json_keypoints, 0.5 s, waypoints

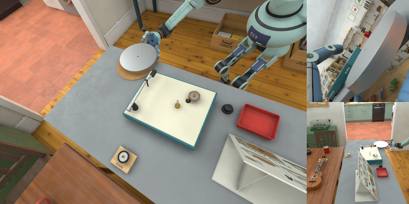R 709 -248 40, 85 47 23, 19 12 -97, 142, tips 0 -40 145, 86 49 136, -87 51 135. Base. Camera 925 418 625, -12 -47 -87, -86 49 -15
{"arm": {"points": [606.7, -304.5, 13.2, 693.6, -257.9, 119.3, 724.4, -237.8, -38.6], "thumb": [0.0, -40.4, 144.7], "index": [86.4, 49.5, 135.7], "middle": [-87.2, 50.5, 135.4]}, "base": [0.0, 0.0, 0.000]}

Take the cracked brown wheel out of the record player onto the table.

{"arm": {"points": [526.1, -338.4, 18.4, 618.4, -289.2, 118.7, 641.6, -274.3, -41.0], "thumb": [0.0, -39.9, 144.5], "index": [86.2, 48.9, 136.4], "middle": [-86.5, 50.0, 136.0]}, "base": [-0.1, -0.1, 0.000]}
